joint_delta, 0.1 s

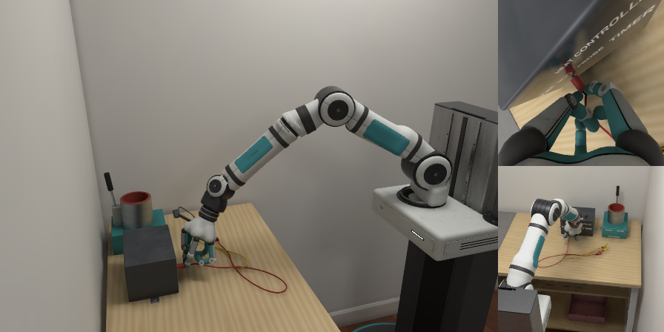R joints 13 51 82 -139 -26 -44, 793 -98 46, 50 17 -85, -87 10 -49, 38, tips 0 28 100, 13 5 145, 16 22 108, -16 21 108, -8 5 144. Torso joints 642. Base. Camera 906 969 773, -26 -89 -37, -96 28 -1

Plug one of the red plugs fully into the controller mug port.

R498503494506505496500t500500499i487490496m500500500r500500500l512490496 B500500500
